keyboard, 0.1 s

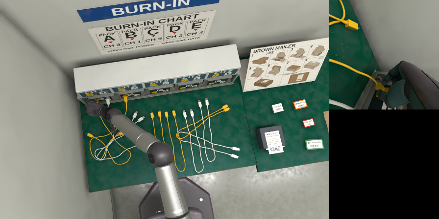R -362 1515 315, -10 80 59, -99 0 -17, 2, tips 18 35 124, 17 59 125, 7 45 63, -10 43 56, -22 42 51. Base. Camera 1581, 0 98 19, 100 0 0

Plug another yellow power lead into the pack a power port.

> r1 w1 l1 x2 B 0 0 0.1
